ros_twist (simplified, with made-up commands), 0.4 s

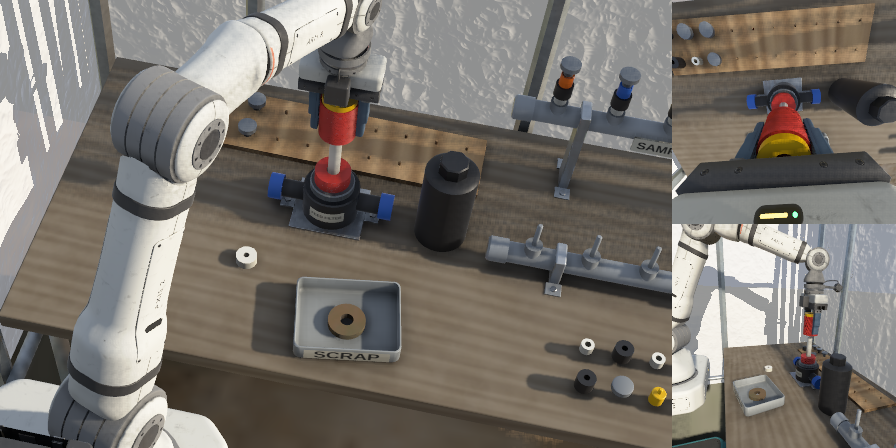R 544 -182 197, -1 0 -100, 0 -100 0, 54. Camera -530 -320 1354, 61 7 -79, 19 -98 6

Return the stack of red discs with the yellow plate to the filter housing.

twist: {linear: {x: -0.001, y: 0.001, z: -0.100}, angular: {x: 0.00, y: 0.00, z: 0.00}}
gripper: {position: 0.044}
